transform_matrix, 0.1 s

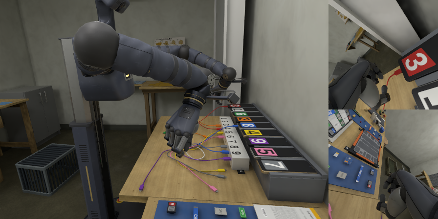R 385 -413 148, -18 6 -98, -36 -93 0, 6, tips 17 32 106, 18 62 108, 6 44 74, -10 40 66, -21 39 59. L 571 297 99, -20 -3 -98, 16 -99 0, 8, tips 18 -30 107, 18 -64 108, 6 -43 74, -10 -40 66, -22 -39 59. Base. Camera 412 -941 432, -13 95 -28, 99 12 -5
right matrix: 0.916 -0.358 -0.180 0.385 -0.352 -0.934 0.064 -0.413 -0.191 0.005 -0.982 0.148; gripper: 0.006; thumb: 0.017 0.032 0.106; index: 0.018 0.062 0.108; middle: 0.006 0.044 0.074; ring: -0.010 0.040 0.066; little: -0.021 0.039 0.059
left matrix: 0.966 0.163 -0.203 0.571 0.160 -0.987 -0.031 0.297 -0.205 -0.003 -0.979 0.099; gripper: 0.008; thumb: 0.018 -0.030 0.107; index: 0.018 -0.064 0.108; middle: 0.006 -0.043 0.074; ring: -0.010 -0.040 0.066; little: -0.022 -0.039 0.059
base: 0.000 0.000 0.000

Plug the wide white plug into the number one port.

right matrix: 0.916 -0.358 -0.179 0.385 -0.352 -0.934 0.064 -0.413 -0.191 0.004 -0.982 0.147; gripper: 0.007; thumb: 0.017 0.031 0.106; middle: 0.006 0.043 0.074; ring: -0.010 0.040 0.065; little: -0.021 0.040 0.059
left matrix: 0.934 0.301 -0.191 0.543 0.295 -0.954 -0.058 0.256 -0.200 -0.002 -0.980 0.099; gripper: 0.009; thumb: 0.017 -0.030 0.107; index: 0.017 -0.064 0.108; middle: 0.006 -0.044 0.074; little: -0.021 -0.039 0.059
